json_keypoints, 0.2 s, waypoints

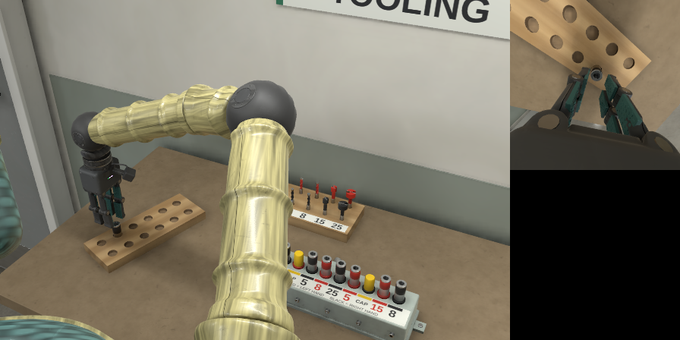R 833 67 84, 0 0 -100, -86 52 0, 29. Base. Camera -268 -241 942, 83 -4 -56, -5 -100 -2
{"arm": {"points": [833.5, 67.2, 204.0, 854.2, 54.1, 84.0, 812.3, 79.3, 84.0]}, "base": [0.0, 0.0, 0.000]}

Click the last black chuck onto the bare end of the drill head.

{"arm": {"points": [835.1, 67.3, 191.7, 855.7, 54.2, 71.7, 813.8, 79.4, 71.7]}}
